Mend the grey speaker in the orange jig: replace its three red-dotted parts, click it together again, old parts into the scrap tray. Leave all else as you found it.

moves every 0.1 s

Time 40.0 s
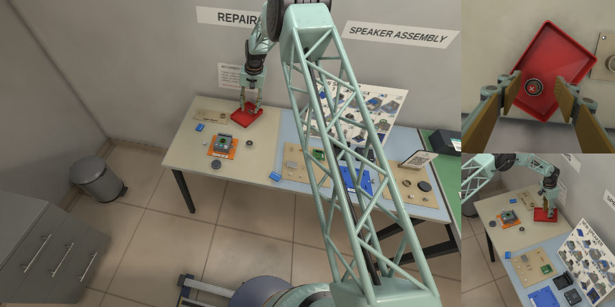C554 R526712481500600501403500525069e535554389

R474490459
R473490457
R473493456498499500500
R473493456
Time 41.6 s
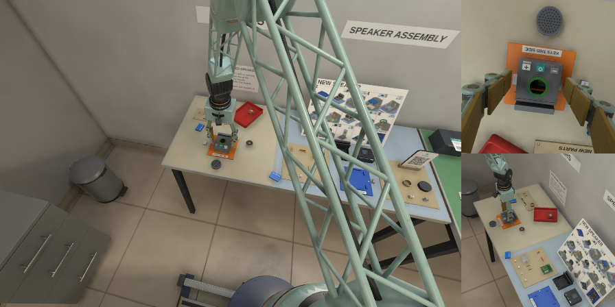C554 R488712423500600500403501524095e505524370

R500510500
hold
hold
hold
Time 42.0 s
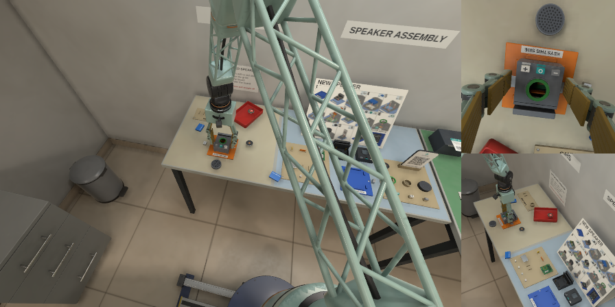C554 R488715423500600500403500524095e505526371

R500500500500500500469
hold
hold
hold
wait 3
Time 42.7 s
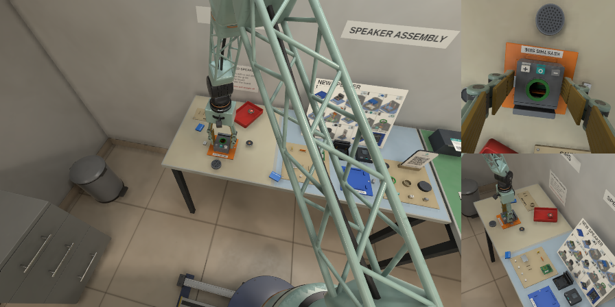C554 R488715423500600500403500524079e505526371

hold
hold
hold
R500499500
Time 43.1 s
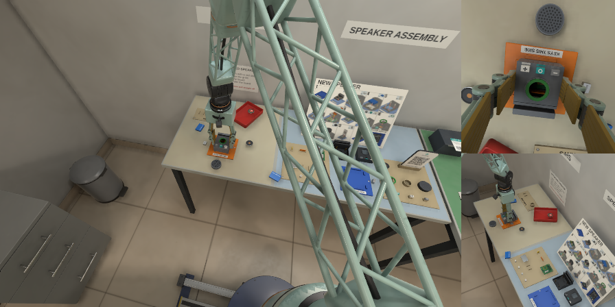C554 R488715423500600500403500524076e505526371

R500490500
R500479500
R500468499
R497468498
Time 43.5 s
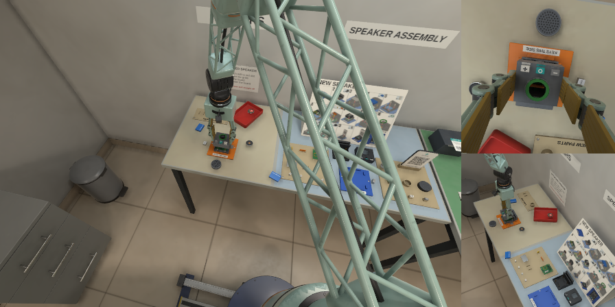C554 R488705423500600501403500524076e506519367

R484478493
R470492486
R458504481
R452510478
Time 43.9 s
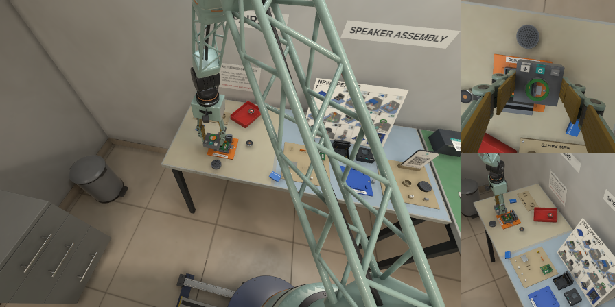C554 R474702416501600500403501524076e498516362

R451516478
R454521478
R460527481
R467531485
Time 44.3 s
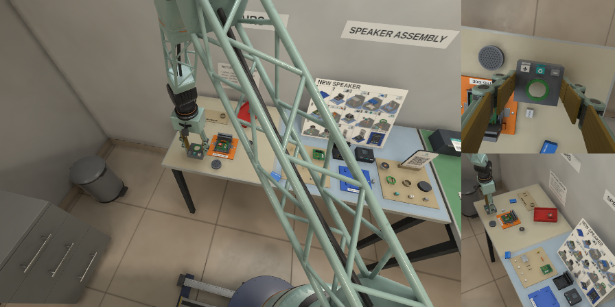C554 R457711409502600500403502524076e482522359

R481530492
R494523497
R501512500
R502504501
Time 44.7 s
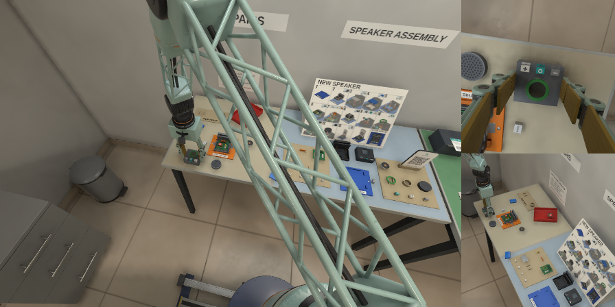C554 R451720406500600500403500524076e477530361

hold
hold
R500501500500500500511
hold
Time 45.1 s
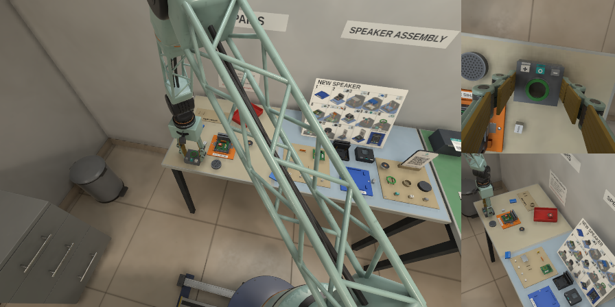C554 R452720406500600500403500524079e478530361

hold
hold
R500499500
R500492500
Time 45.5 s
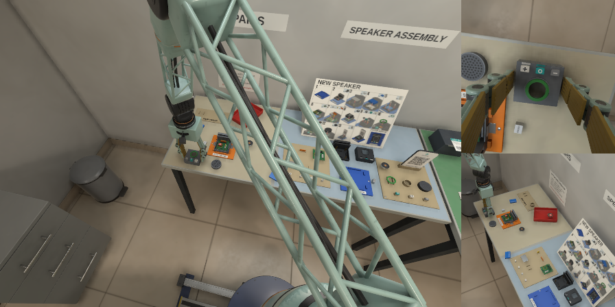C554 R452720406500600500403500524088e478530361

R500485500
R500482500
R500485501
R500491501
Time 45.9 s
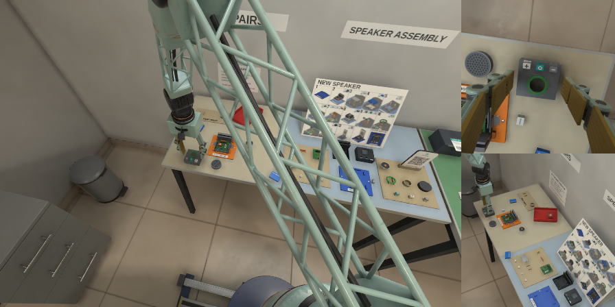C554 R452713406500600500403500524088e479525359

hold
hold
hold
R506495503500500500460
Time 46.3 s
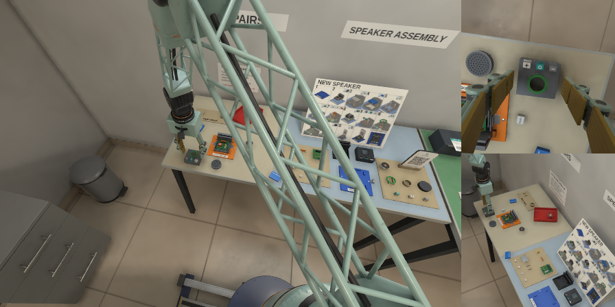C554 R452713407500600500403500524088e479524359

R514491507500500500460
R525491512500500500460
R534494517500500500460
R541497521500500500460
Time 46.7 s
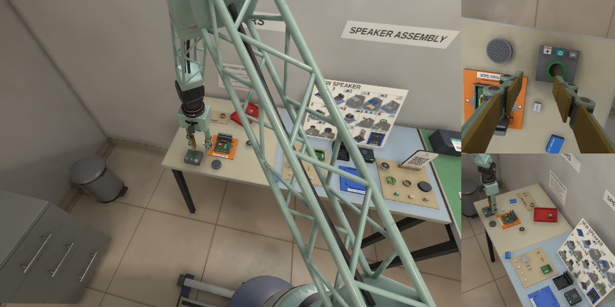C554 R464710413500600500403500524049e487521361

R543498522500500500470
R542500521
R538501519
R528501514
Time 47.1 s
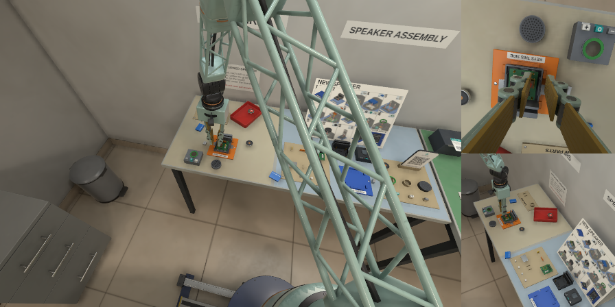C554 R481709421499600500403499524026e501522367

R518501509
R508501504
hold
R500500500
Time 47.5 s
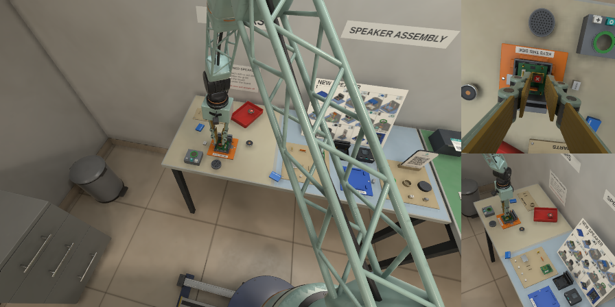C554 R485710423499600500403499524026e504522368

hold
hold
hold
R500507500
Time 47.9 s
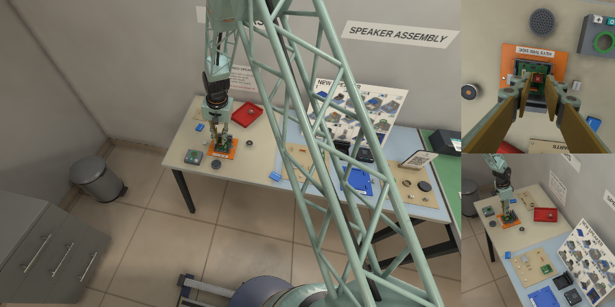C554 R485710423500600500403500524026e504522368

R500513500
R500515500
R500511500
R500506500
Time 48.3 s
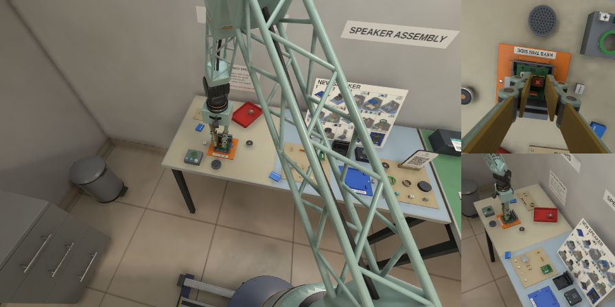C554 R485715423500600500403500524026e503526371

hold
hold
hold
hold
R500501500500500500489
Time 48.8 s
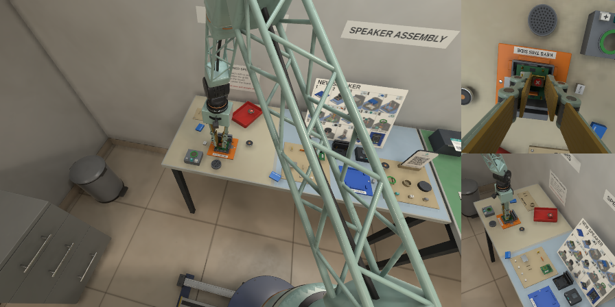C554 R485715423500600500403500524026e503527371

hold
hold
hold
hold
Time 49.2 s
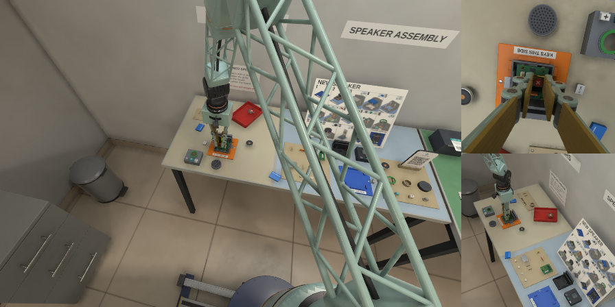C554 R485716423500600500403500524019e503527371

R500501500500500500495
R500496500
R500487500
R501476502
